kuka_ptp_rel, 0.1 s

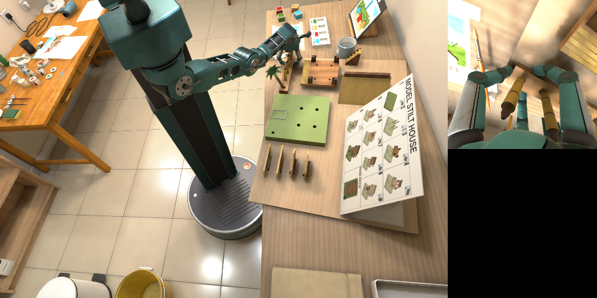R joints -110 55 32 26 -47 143, -182 589 30, -7 7 -99, 72 -69 -10, 45, tips 0 -28 153, 27 16 153, -28 16 153. Torso joints 634. Base. Camera 715 -32 975, -55 8 -83, 45 87 -20

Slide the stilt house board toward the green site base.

PTP_REL {A1 0.01, A2 0.04, A3 -0.10, A4 0.04, A5 0.04, A6 -0.05}
GRIP(28.4)
SET_thumb({thumb_x 0.0, thumb_y 6.6, thumb_z -4.4})
SET_index({index_x -5.3, index_y -3.3, index_z -4.3})
SET_middle({middle_x 6.0, middle_y -3.2, middle_z -4.3})
